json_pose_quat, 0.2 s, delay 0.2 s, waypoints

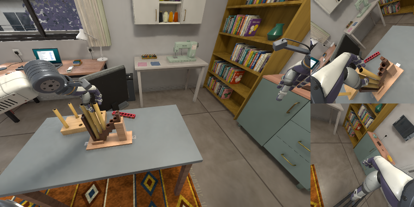R 625 -369 1120, 0 0 -100, 87 -50 0, 96, tips 15 -12 123, 21 106 124, 4 106 125, -13 107 122, -28 104 102. L 461 387 1031, 3 0 -100, -100 -8 -3, 36, tips 15 -21 125, 24 -72 125, 6 -72 125, -10 -41 65, -21 -40 59. Base. Camera 134 21 1361, 77 19 -61, 24 -97 0
{"right": {"position": [0.625, -0.369, 1.120], "rotation": [0.000, 0.865, 0.501, 0.000], "gripper": 0.096, "thumb": [0.015, -0.012, 0.123], "index": [0.021, 0.106, 0.124], "middle": [0.004, 0.106, 0.125], "ring": [-0.013, 0.107, 0.122], "little": [-0.028, 0.104, 0.102]}, "left": {"position": [0.461, 0.387, 1.031], "rotation": [0.011, -0.736, 0.677, -0.010], "gripper": 0.036, "thumb": [0.015, -0.021, 0.125], "index": [0.024, -0.072, 0.125], "middle": [0.006, -0.072, 0.125], "ring": [-0.010, -0.041, 0.065], "little": [-0.021, -0.040, 0.059]}, "base": [0.000, 0.000, 0.000]}

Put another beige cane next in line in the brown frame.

{"left": {"position": [0.463, 0.421, 1.088], "rotation": [0.012, -0.736, 0.677, -0.010], "thumb": [0.015, -0.022, 0.125], "index": [0.024, -0.071, 0.125], "little": [-0.022, -0.039, 0.060]}, "base": [0.000, 0.000, -0.001]}
